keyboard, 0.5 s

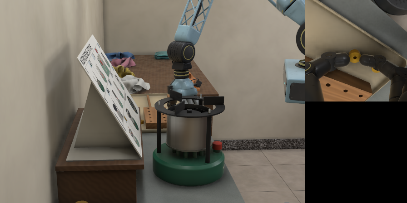R 118 556 1598, 3 100 -4, 56 -5 -83, 17, tips 0 -24 157, 30 117 163, 0 16 159, -30 117 163. Base. Camera 1369, 0 29 96, 100 0 0

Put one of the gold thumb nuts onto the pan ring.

> a1 r38 x15 index 0 -11 7 ring 0 -11 7
